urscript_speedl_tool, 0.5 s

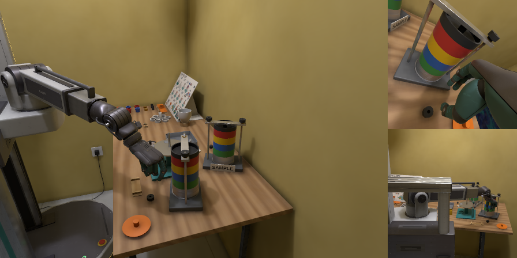R -141 478 680, 0 100 0, 93 0 -36, 37, tips 15 21 122, 24 73 123, 7 73 123, -8 32 78, -18 32 70. Base. Camera 1376, 0 40 91, 100 0 0

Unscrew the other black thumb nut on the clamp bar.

speedl(in_tool([0.002, 0.027, -0.081, 0.00, 0.00, 0.69]), a=5)
rq_move(154)
set_thumb([0.000, 0.000, 0.000])
set_index([0.000, 0.000, 0.000])
set_middle([0.000, 0.000, 0.000])
set_ring([0.000, 0.000, 0.000])
set_little([0.000, 0.000, 0.000])
set_base([0.000, 0.000, 0.000])
